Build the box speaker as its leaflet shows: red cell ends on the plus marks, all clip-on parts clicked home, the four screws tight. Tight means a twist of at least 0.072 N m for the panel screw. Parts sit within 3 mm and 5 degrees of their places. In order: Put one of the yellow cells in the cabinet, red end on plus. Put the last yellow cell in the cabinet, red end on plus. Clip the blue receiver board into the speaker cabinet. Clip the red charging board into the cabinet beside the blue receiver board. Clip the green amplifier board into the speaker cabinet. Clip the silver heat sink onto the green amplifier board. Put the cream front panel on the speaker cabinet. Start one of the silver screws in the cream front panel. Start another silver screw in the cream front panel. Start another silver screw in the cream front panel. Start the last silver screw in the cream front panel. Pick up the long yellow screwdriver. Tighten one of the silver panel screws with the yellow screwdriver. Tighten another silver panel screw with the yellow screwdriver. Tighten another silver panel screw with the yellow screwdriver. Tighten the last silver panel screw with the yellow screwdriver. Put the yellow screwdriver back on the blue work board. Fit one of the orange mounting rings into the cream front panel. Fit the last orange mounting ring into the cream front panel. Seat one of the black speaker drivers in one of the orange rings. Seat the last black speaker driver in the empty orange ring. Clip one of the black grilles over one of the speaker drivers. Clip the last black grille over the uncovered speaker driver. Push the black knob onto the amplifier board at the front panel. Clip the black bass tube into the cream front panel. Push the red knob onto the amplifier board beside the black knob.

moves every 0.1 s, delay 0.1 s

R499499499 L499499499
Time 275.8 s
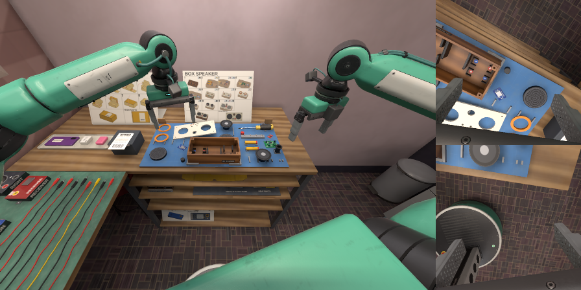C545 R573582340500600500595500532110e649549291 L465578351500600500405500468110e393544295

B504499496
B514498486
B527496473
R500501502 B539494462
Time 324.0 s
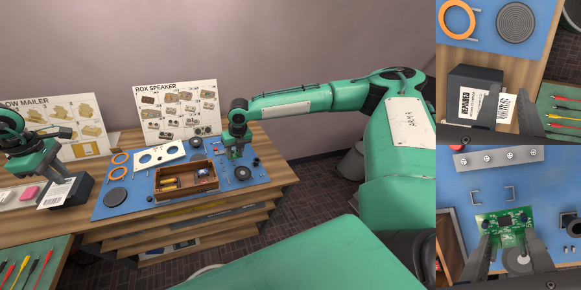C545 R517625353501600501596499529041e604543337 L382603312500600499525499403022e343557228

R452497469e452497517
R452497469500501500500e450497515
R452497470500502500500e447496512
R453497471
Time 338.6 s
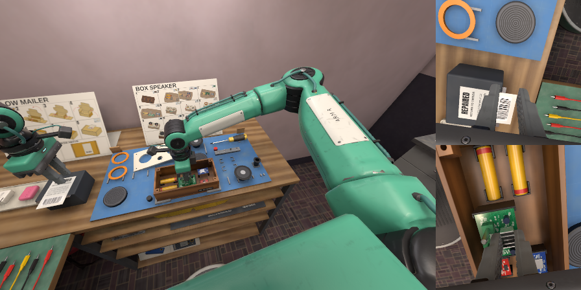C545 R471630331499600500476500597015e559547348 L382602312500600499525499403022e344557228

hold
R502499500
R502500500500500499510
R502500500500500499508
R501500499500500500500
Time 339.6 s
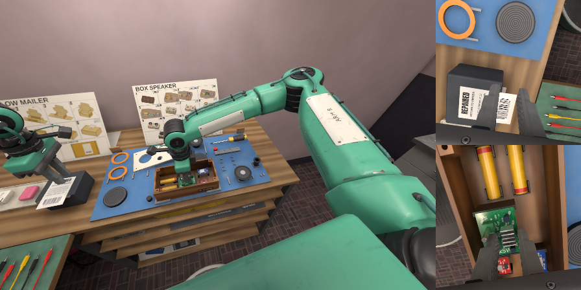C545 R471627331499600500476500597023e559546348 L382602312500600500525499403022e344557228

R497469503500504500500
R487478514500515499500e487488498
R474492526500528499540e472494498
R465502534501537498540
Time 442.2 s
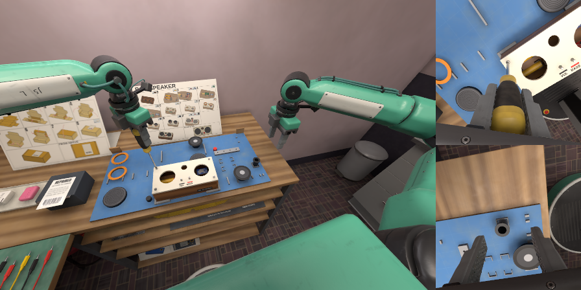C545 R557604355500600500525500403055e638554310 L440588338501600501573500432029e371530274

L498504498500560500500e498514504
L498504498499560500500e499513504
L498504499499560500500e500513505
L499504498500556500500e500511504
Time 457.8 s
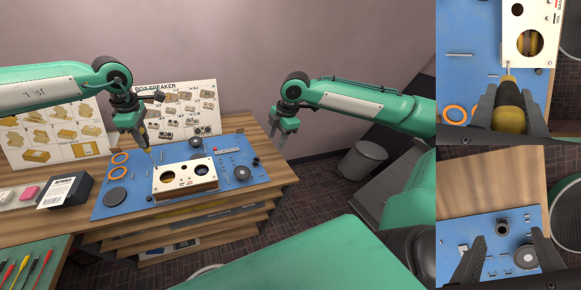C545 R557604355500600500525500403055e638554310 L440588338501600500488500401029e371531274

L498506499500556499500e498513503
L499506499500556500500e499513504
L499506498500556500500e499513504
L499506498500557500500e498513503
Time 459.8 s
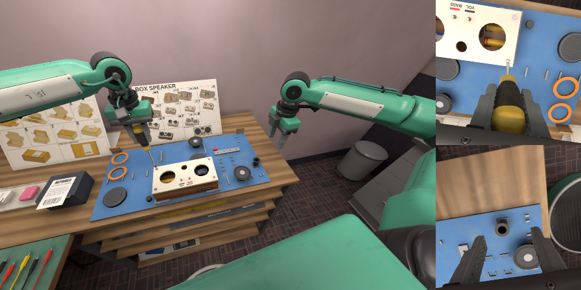C545 R557604355500600500525500403055e639554310 L440586338500600499405500468029e371536275

L499499499500445500500
L499499499500445500500e502490498
L499499499500444500500
L500499498500445500500
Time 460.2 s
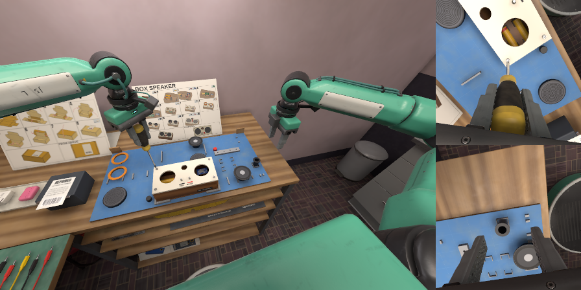C545 R557604355500600500525500403055e639554310 L440586338501600500459500409029e371532274

L500500498500445500500e503491499
L499500499500444500500
L499499499500445500500e504488498
L499499499500445500500
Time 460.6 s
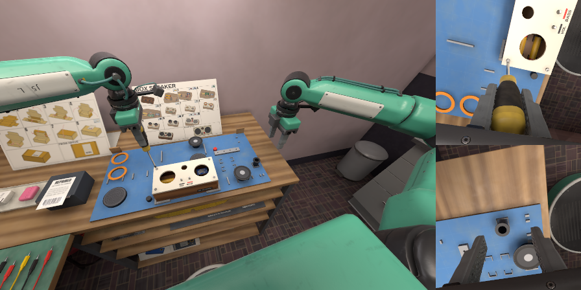C545 R557604355500600500525500403055e639554310 L440586338501600500540500408029e372527273

L500499499500445500500
L500499498500444500500e505489499
L499499498500444500500
L499499499500445500500e507485498
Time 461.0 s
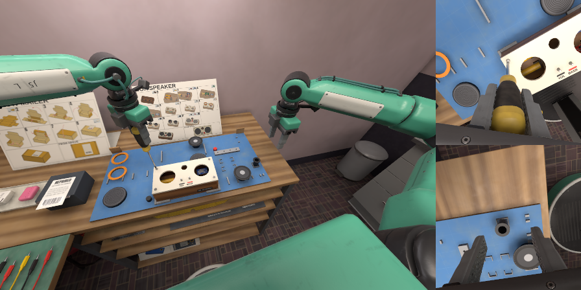C545 R557604355500600500525500403055e639554310 L440586338501600501594499466029e374522272

L499499499500445500500
L499499499500444500500
L499499498499445500500
L499499499499445500500e511484499
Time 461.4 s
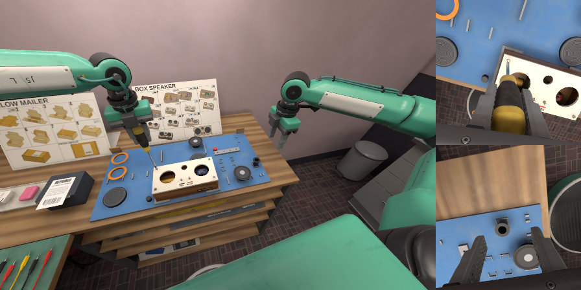C545 R557604355500600500525500403055e639554310 L439587338501600501583499555029e377515270

L500499499500445501500
L500500498500448501500
L500506498500467500500
L499511499500491500500
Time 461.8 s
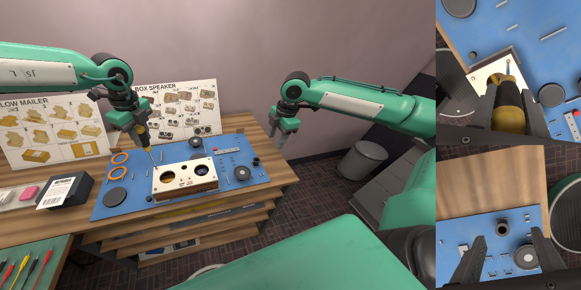C545 R557604355500600500525500403055e638554310 L440587338500600501532499595029e380509269

L498509499500517500500
L499507499500536499500
L499507499500545499500
L499506499500547500500e493516505
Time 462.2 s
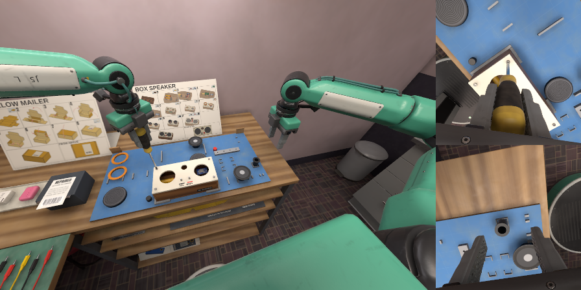C545 R557604355500600500525500403055e638554310 L439588338500600501559499581029e379511271

L499506498500547500500e494514504
L499506498500547500500e493516504
L499506498500547499500e493517504
L498506499499547499500e494516504
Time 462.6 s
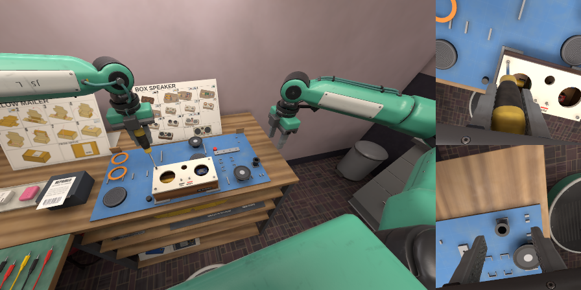C545 R557604355500600500525500403055e638554310 L440588338500600502597500526029e376516271

L499506499500545500500
L499506498500542500500
L499506498500541500500
L498506498500541499500
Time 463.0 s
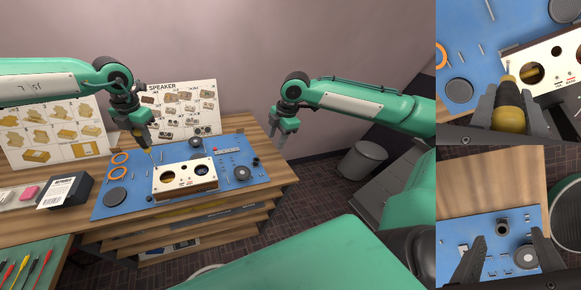C545 R557604355500600500525500403055e638554310 L440588338500600501593500463029e374521272

L498506498500541499500e496512503
L498506499500541500500
L499506499500541500500
L499506499500541500500
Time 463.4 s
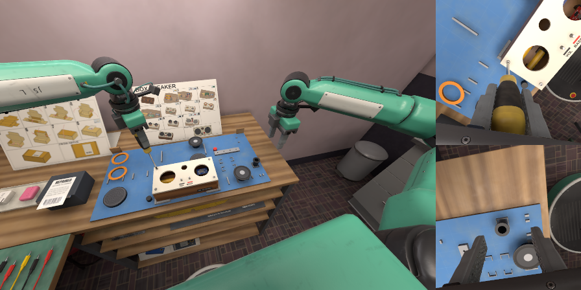C545 R557604355500600500525500403055e638554310 L440589338501600501557500418029e373525273

L499506499500541500500
L499506498500541500500e499510503
L499506498500541500500e499509503
L499506498500540500500e499509503
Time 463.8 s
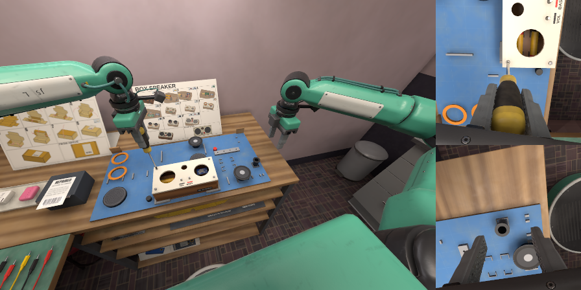C545 R557604355500600500525500403055e638554310 L440588338501600500494500400029e372529274

L499499499500495500500e501500501
hold
hold
hold
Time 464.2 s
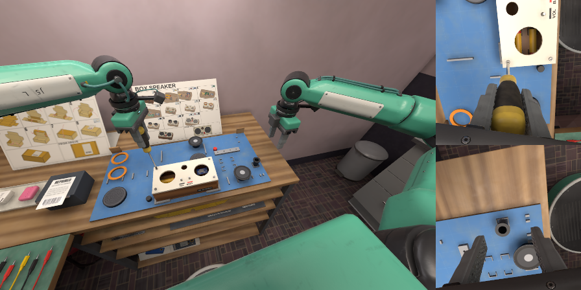C545 R557604355500600500525500403055e638554310 L440588338501600500499500400029e372529274

hold
L499500499500505500500
L500499499500509500500
L500497499500507500500
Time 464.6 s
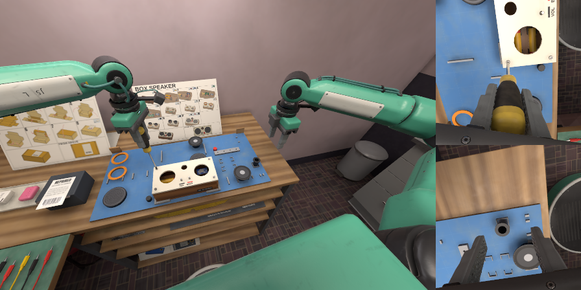C545 R557604355500600500525500403055e639554310 L440588338501600500492500400029e372530274

L500494499
L499490499500500500500
L500488498500496500500
L501486494500479500500
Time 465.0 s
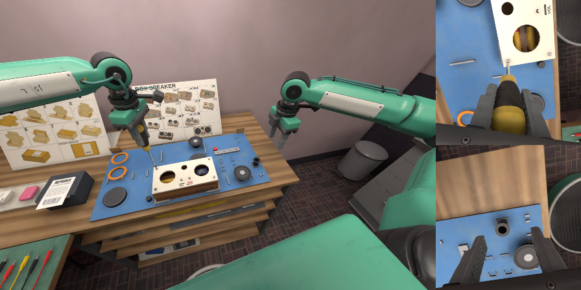C545 R557604355500600500525500403055e639554310 L440585338501600500492500400029e372528274

L502487489500460501500e501484493
L502491486500450501500e502482492
L502495486500447501500e501484492
L502498486500446500500e501485492
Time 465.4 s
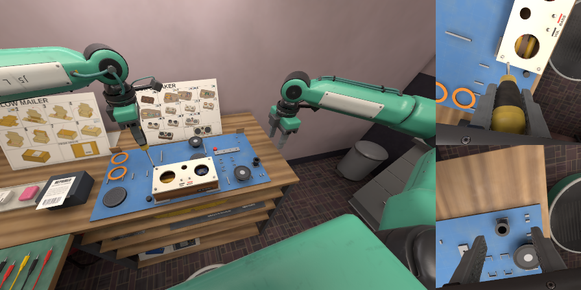C545 R557604355500600500525500403055e638554310 L441582334500600500548500412029e373523271

L502499486500445500500e502485492
L502499485500444500500e503484492
L502498486500445500500e504484492
L502498486500445500500e505483492
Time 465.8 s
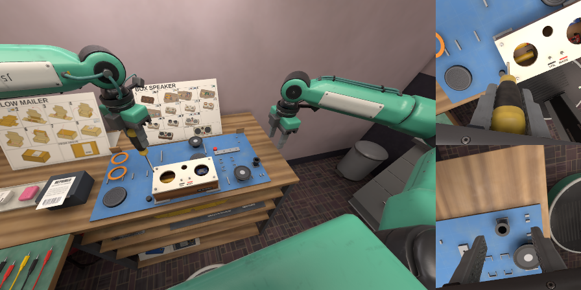C545 R557604355500600500525500403055e639554310 L442582328500600500597500475029e373516267

L502499486500445501500e506483492
L503499486500445501500e507482492
L503499486500446500500e508481491
L502498486500445500500e509479490
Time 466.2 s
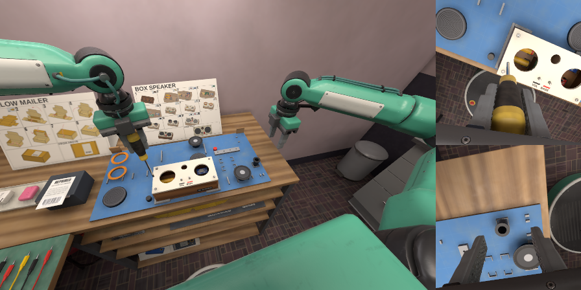C545 R557603355500600500525500403055e639554310 L444581323500600501585500553029e375508263

L502498485500445500500e510479490
L502498486500445500500e511479490
L502499487500448500500e513480490
L502499489500458500500
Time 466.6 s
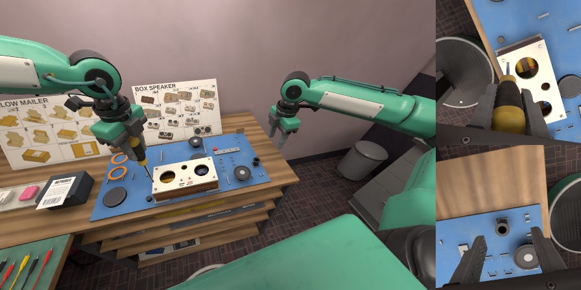C545 R557604355500600500525500403055e638554310 L445581317500600501510499599029e381496256

L501499492500472500500
L500498495500486500500
L499499498500495500500
hold
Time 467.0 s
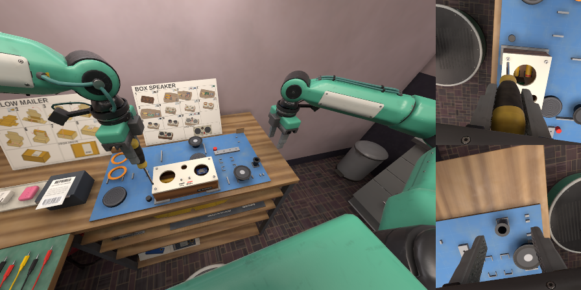C545 R557603355500600500525500403055e638554310 L445581315499600501484499599029e383493255

hold
L500506498500502500500
L500513498500503500500
L499517498
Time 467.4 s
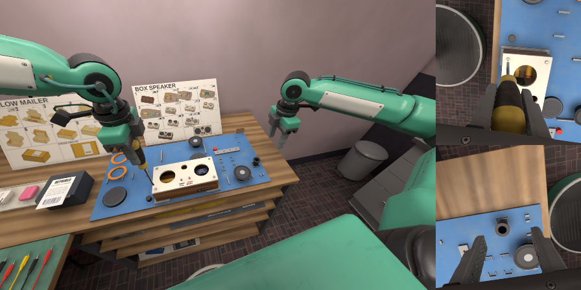C545 R557603355500600500525500403055e638554310 L445584315499600500486500599029e383494256

L499516499500505500500
L499511499500524500500
L499504498500545500500
L499503498500556499500
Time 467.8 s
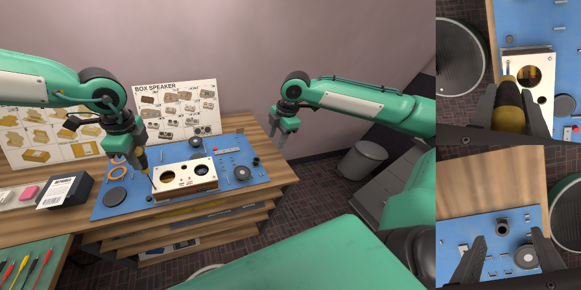C545 R557603355500600500525500403055e638554310 L445588315499600501510500599029e381497259

L499503499500557499500e485522508
L499503498500558499500
L499503498500558500500
L499503498500558500500e491521507
